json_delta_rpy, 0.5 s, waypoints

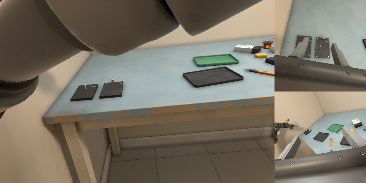R 412 -439 299, 68 73 -7, 69 -67 -28, 110. L 625 445 188, 75 -23 -62, -30 -96 0, 60. Base. Camera -32 379 323, 89 -11 -44, -17 -98 -11

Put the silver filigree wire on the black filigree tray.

{"right": {"position": {"x": -0.3, "y": -0.1, "z": 0.2}, "rotation": {"roll": 0.0, "pitch": 0.0, "yaw": 0.1}}, "left": {"position": {"x": 39.8, "y": -33.1, "z": -37.6}, "rotation": {"roll": 14.3, "pitch": 17.7, "yaw": 4.4}}, "base": {"forward": -0.1, "left": 0.0, "turn_left": 0.0}}
